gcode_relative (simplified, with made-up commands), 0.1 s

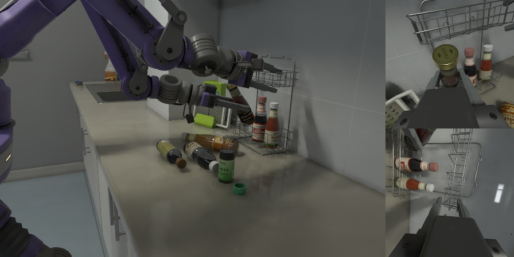R 694 77 210, 87 40 -28, 25 11 96, 37. L 662 228 113, 97 -4 -22, -6 -99 -9, 45. Camera 364 -688 303, 14 95 -27, 99 -15 1

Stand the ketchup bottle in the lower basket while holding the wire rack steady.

T1 G91 G1 X0.0 Y0.0 Z0.0 A0.0 B0.0 C0.0 S31.4
T2 G91 G1 X0.7 Y-0.2 Z-1.3 A-0.1 B1.2 C0.3 S34.7
